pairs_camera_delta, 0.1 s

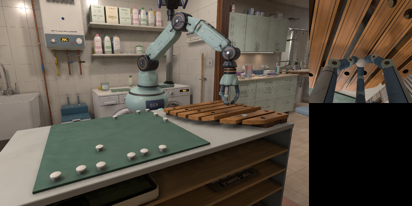R 394 -5 947, 2 98 21, 43 18 -88, 20, tips 0 -16 146, 17 10 146, -16 9 146. Base. Camera 294, -3 -98 -21

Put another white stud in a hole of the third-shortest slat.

position x=+55 y=-3 z=+5 rotation rx=-0.1 ry=+0.0 rz=-0.4 grip=-15 thumb thumb_x=+0 thumb_y=+14 thumb_z=-7 index index_x=-19 index_y=-11 index_z=-11 middle middle_x=+18 middle_y=-9 middle_z=-10 | base forward=+0 left=+0 turn_left=+0.0
